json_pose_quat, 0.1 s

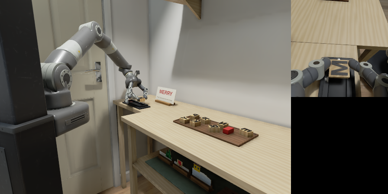R 613 -113 69, -40 -63 -67, -85 52 2, 35, tips 0 -30 176, 30 100 175, 0 28 178, -30 100 175. Base. Camera -418 -599 306, 90 40 -20, 40 -92 -2
{"arm": {"position": [0.613, -0.113, 0.069], "rotation": [0.359, 0.449, -0.795, 0.193], "gripper": 0.035, "thumb": [0.000, -0.030, 0.176], "index": [0.030, 0.100, 0.175], "middle": [0.000, 0.028, 0.178], "ring": [-0.030, 0.100, 0.175]}, "base": [0.000, 0.000, 0.000]}

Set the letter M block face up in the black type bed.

{"arm": {"position": [0.614, -0.113, 0.061], "rotation": [0.360, 0.447, -0.796, 0.192], "gripper": 0.020, "thumb": [0.000, -0.019, 0.173], "index": [0.030, 0.099, 0.175], "middle": [0.000, 0.012, 0.173], "ring": [-0.030, 0.099, 0.175]}}
